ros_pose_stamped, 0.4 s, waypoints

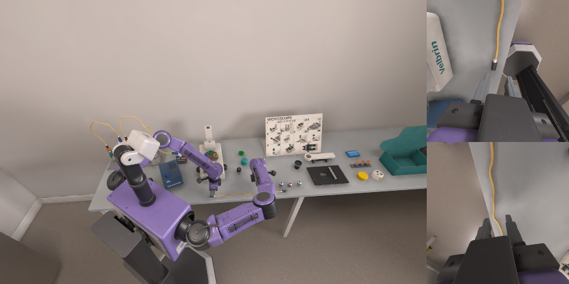R 599 -286 79, 8 -11 -99, 80 61 -1, 34. L 412 -51 80, -9 11 -99, -80 -60 0, 34. Base. Camera -154 -516 1185, 59 44 -68, 55 -83 -6
right_pose: {position: {x: 0.5986, y: -0.2865, z: 0.0793}, orientation: {x: 0.443, y: 0.894, z: -0.033, w: 0.059}}
right_gripper: {position: 0.0344}
left_pose: {position: {x: 0.4116, y: -0.0510, z: 0.0797}, orientation: {x: -0.891, y: 0.448, z: 0.064, w: 0.030}}
left_gripper: {position: 0.0343}
base: {forward: 0.0000, left: 0.0000, turn_left: 0.000}

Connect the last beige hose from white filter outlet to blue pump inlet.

right_pose: {position: {x: 0.5986, y: -0.2864, z: 0.0793}, orientation: {x: 0.443, y: 0.894, z: -0.032, w: 0.061}}
left_pose: {position: {x: 0.4220, y: -0.0449, z: 0.0075}, orientation: {x: -0.887, y: 0.457, z: 0.061, w: 0.034}}
base: {forward: -0.0001, left: 0.0000, turn_left: 0.000}
